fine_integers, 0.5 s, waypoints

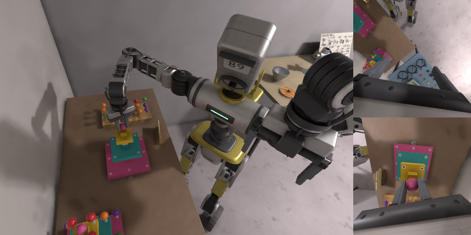R 294 -353 259, 0 0 -100, 95 -31 0, 28. L 345 210 606, 0 0 -100, 0 100 0, 110. Base. Camera 676 163 962, -60 -37 -71, -60 80 9
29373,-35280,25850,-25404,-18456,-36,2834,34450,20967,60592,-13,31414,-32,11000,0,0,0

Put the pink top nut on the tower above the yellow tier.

29433,-35380,25743,-27789,-14552,9,0,34520,20935,60530,-13,31419,-27,11000,-46,0,3
